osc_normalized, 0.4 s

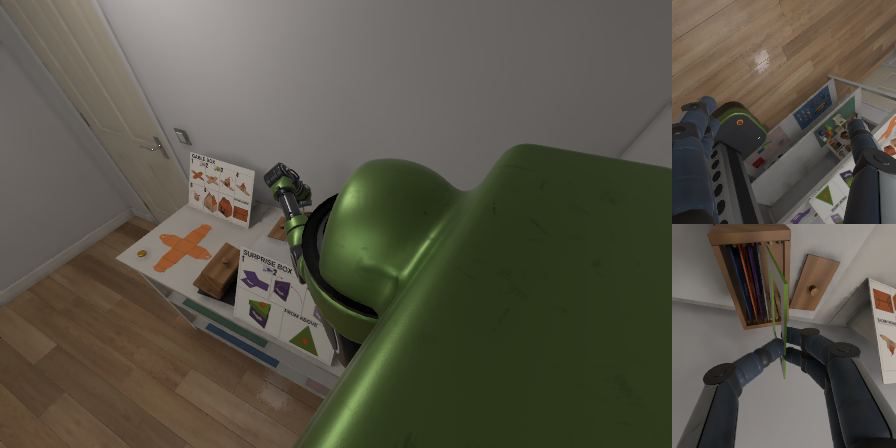R 524 -745 1104, 30 -33 -89, 90 41 15, 0, tips 0 -7 143, 12 6 146, -12 5 146. L 370 591 1026, 38 -33 -86, 70 -51 50, 126, tips 0 75 145, 12 -74 147, -12 -74 147. Base. Head -67 46. Camera 66 -74 1816, 28 -64 -72, -92 -40 0

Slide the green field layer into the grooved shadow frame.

[0.002, 0.005, -0.056, 0.009, -0.020, 0.023, 1.00, 0.000, 0.000, 0.000, 0.000, 0.000, 0.000, 0.000, 0.000, 0.000, 0.000, 0.000, 0.000, 0.000, 0.000, 0.000, -1.00, 0.000, 0.000, 0.000, 0.000, 0.000, 0.000, 0.000, 0.000, 0.000, 0.000, 0.000, 0.000, 0.000, 0.000]
